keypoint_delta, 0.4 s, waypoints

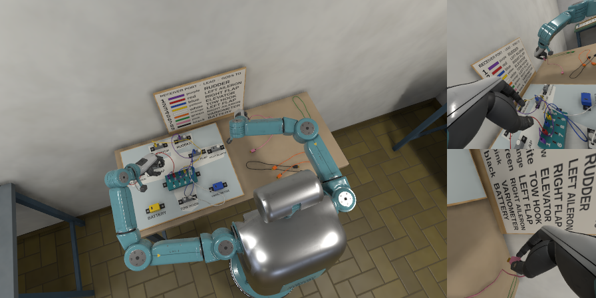R 101 1198 724, 56 80 22, -35 -1 94, 4, tips 16 34 124, 15 60 126, 7 45 65. L -289 1115 442, 30 95 7, -34 17 -92, 15, tips 15 -26 125, 15 -67 125, 6 -43 74. Base. Camera 1356, -2 90 43, 100 2 0

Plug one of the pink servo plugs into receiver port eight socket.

R500500500498500504501500496t501508498i501492498m500500500 L500500500498501496501499504t500499499i500500500m500500500 B496509500
